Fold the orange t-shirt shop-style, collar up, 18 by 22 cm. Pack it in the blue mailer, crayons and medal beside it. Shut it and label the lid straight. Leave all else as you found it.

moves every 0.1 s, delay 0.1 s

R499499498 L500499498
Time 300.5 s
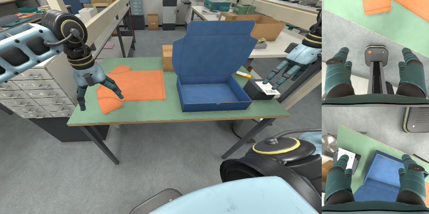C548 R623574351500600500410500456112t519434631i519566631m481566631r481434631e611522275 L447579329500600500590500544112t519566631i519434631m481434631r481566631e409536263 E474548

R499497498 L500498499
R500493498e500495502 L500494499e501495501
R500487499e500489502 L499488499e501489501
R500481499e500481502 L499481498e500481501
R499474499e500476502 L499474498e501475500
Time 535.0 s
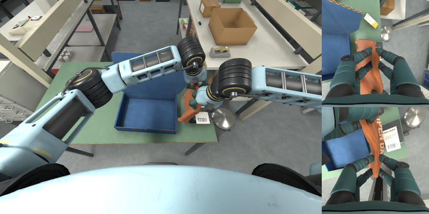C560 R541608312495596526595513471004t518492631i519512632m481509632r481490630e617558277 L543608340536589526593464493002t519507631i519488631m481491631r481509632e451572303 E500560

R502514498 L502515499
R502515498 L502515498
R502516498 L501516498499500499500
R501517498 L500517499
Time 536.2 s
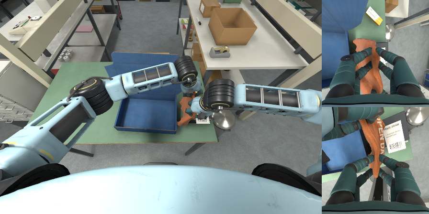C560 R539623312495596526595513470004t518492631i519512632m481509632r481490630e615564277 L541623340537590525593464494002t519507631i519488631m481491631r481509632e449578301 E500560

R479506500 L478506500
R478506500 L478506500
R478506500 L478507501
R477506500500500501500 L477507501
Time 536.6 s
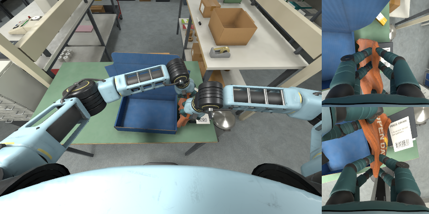C560 R532626313495597526595512470004t518492631i519512632m481509632r481490630e609567284 L534626340537589525593464493002t519507631i519488631m481491631r481509632e442580300 E500560

R477505500 L477506501e482508496
R477505501 L477506501e482506496
R477505501 L477506502e482505496
R477505501 L477506502e483503497
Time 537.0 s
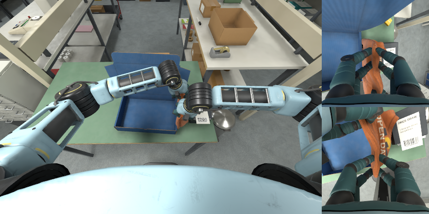C560 R526628313495597525595513470004t518492631i519512632m481509632r481490630e605569287 L528628341537589525593464493002t519507631i519488631m481491631r481509632e437581299 E500560

R476506501 L477506502
R476506501 L477505502
R477507501 L477506502
R478507501 L477508502
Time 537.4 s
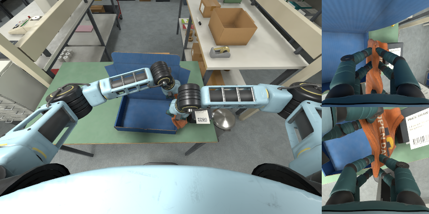C560 R518630314495597526595513470004t518492631i519512632m481509632r481490630e597572293 L520630342537589525593464493002t519507631i519488631m481491631r481509632e429582297 E500560

R479509501 L478509502
R479509501 L479510502
R479510502 L479510502
R479509502 L480510502
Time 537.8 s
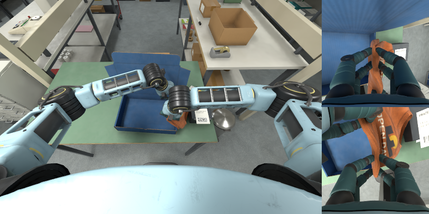C560 R512633315495597525595513470004t518492631i519512632m481509632r481490630e590574296 L513633343537589525593464493002t519507631i519488631m481491631r481509632e424583296 E500560

R479509502 L479510502
R480509501 L480510502
R481511501 L481511501
R482512501 L482512502
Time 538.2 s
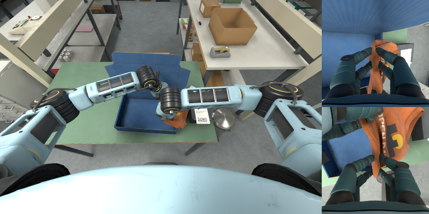C560 R505637316495597525595513470004t518492631i519512632m481509632r481490630e584577297 L507636344537589525593464493002t519507631i519488631m481491631r481509632e419584293 E500560

R484513501 L483513501
R484513501 L484514502
R485513501 L485514501
R485513501 L485513502
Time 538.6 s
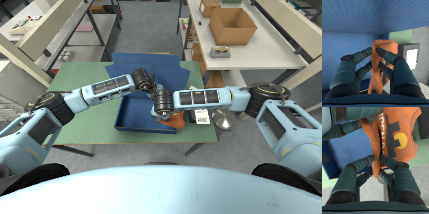C560 R500641317495597525595513470004t518492631i519512632m481509632r481490630e578579298 L502641344537589525593464493002t519507631i519488631m481491631r481509632e416585291 E500560

R485512501 L485512502
R485512501 L485512502
R486511501 L486512501
R487511500 L486512501
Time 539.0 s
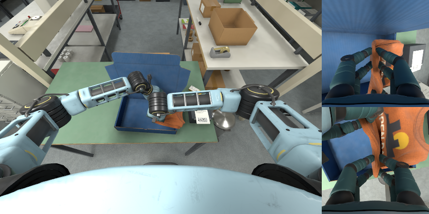C560 R495645317495597525595513470004t518492631i519512632m481509632r481490630e573581299 L497645345537589525593464493002t519507631i519488631m481491631r481509632e413586289 E500560

R488511501 L487512501
R488511501 L488512501
R489511501 L489512501
R489511500 L490511501
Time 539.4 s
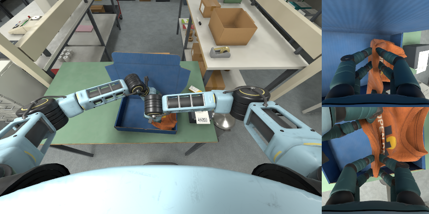C560 R492648318495597526595513470004t518492631i519512632m481509632r481490630e570583298 L493648346537589525593464493002t519507631i519488631m481491631r481509632e412586288 E500560

R490511500 L490511501
R491510500 L490510501
R494507500
L497503500
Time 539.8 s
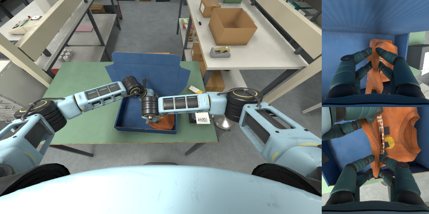C560 R488652318495597525595513470004t518492631i519512632m481509632r481490630e566584298 L490652346537589525593464493002t519507631i519488631m481491631r481509632e411587287 E500560

hold
L500500499
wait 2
R497501499 L498502500
R494504500 L494504500
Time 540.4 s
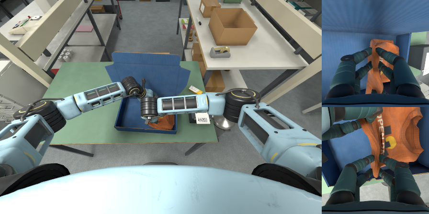C560 R488653319495597526595513470004t518492631i519512632m481509632r481490630e565585298 L489653346537589525593464493002t519507631i519488631m481491631r481509632e410587286 E500560

R491506500 L491507500501500501500
R489507500 L489508500
R488508500 L488509501
R487509500 L487509501
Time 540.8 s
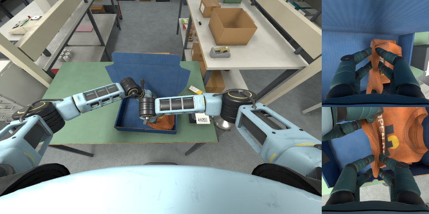C560 R485654319495597526595513470004t518492631i519512632m481509632r481490630e563586298 L487654347536590526593464493002t519507631i519488631m481491631r481509632e409587286 E500560

R487510501 L487510501
R486510501 L486510501
R486510501 L486510501
R486510500 L486511501
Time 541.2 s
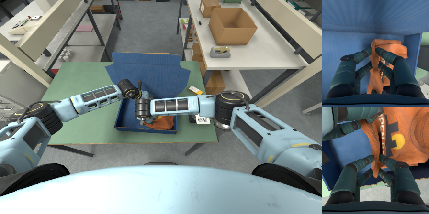C560 R481658320495597526595513470004t518492631i519512632m481509632r481490630e556587296 L482658347536590526593464493002t519507631i519488631m481491631r481509632e407588284 E500560

R487511500 L486512501
R487511500 L487512500
R487511500 L487511500
R488511500 L488511500
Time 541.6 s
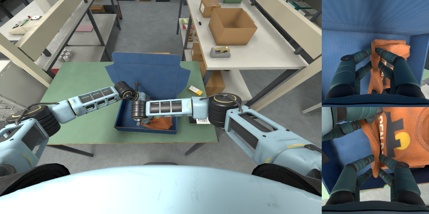C560 R476662320495597525595513470004t518492631i519512632m481509632r481490630e551589295 L478662348536590526593464493002t519507631i519488631m481491631r481509632e406588282 E500560

R489511500 L489511501
R491511500 L490511500
R493511500 L492511500
R494510499 L494510500
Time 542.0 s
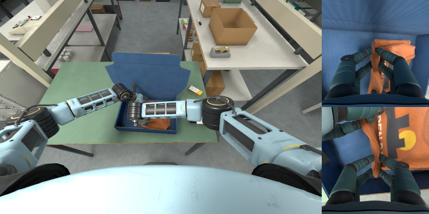C560 R472666321495597525595513470004t518492631i519512632m481509632r481490630e547590293 L474666348536590526593464493002t519507631i519488631m481491631r481509632e406589281 E500560

L497507499
R498503499 L498504499
R500501499
hold
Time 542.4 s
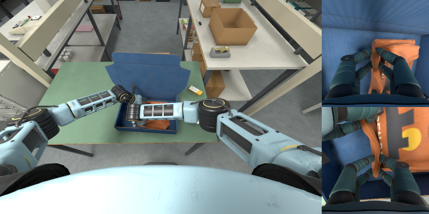C560 R471668321495597526595513470004t518492631i519512632m481509632r481490630e545590292 L473668348536590526593464493002t519507631i519488631m481491631r481509632e406589281 E500560

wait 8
R500499499t501521488i500465478m500469479r500528482 Lt500479487i500531481m500532479r500469479
R499499499t501507495i500482490m500485491r500513493 L500500500t500493495i500516492m500515491r500485491
Rt501490499i500503497m500506498r500494499 L499500500t500511499i500496499m500494498r500506498
R498499499t500484500i500512499m500514500r500486501 L499499500t500517500i500488500m500485500r500514500
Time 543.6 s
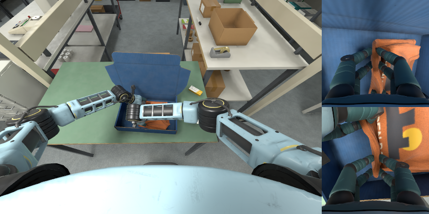C560 R470668321495596526595513470006t518489630i519512631m481511631r481489630e545590292 L472668348536590526593464493004t519509630i519489630m481490631r481511631e406589281 E500560

Rt500484501i500515500m500516500r500485501 L498499499t500518500i500485501m500484500r500516500
R498499499t500489500m500514500r500487501 Lt500511501m500486501r500515501
Rt500497500i500505500m500506500r500495500 L498499499t500503500i500495500m500495500r500507500
R498499499t500501500m500501500r500499500 L498499499i500499500r500501500
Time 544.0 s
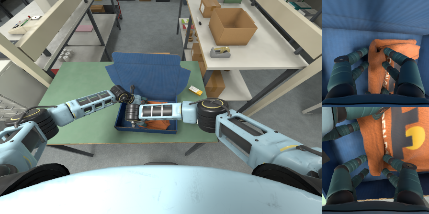C560 R470668321495597526595513470035t519474631i519525631m481526631r481474631e544590292 L471668348536590526593464493034t519526631i519475631m481474631r481526631e405589281 E500560

R498499499t500504500i500493499m500493499r500506499 L498498499m500502500r500498500
R498499499t500509498i500484496m500483496r500516496 L498498499t500496499i500506499m500506499r500494499
R498499499t500515495i500475491m500475491r500525491 Lt500492498i500513497m500513497r500487497
R498499499501500500500t500511496i500482493m500482494r500518494 L498499499t500500501i500499500m500500501r500499500
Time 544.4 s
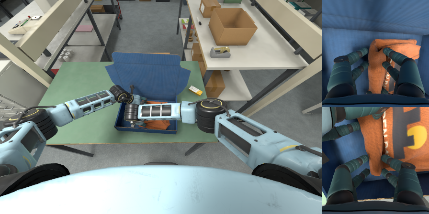C560 R469668321495597526594513470013t519483629i519512628m481513628r481487628e543590292 L470668348536590526593464493026t519522630i519480630m481479630r481521630e405589281 E500560

R498499499t500505499i500493498m500493498r500507498 Lt500502501i500496501m500497501
Rt500500501i500501501m500499501r500501501 L499499499t500504501
R500499499t500499502i500503503m500502502r500498502 L499499499
Rt500499502i500503502m500502502r500498502
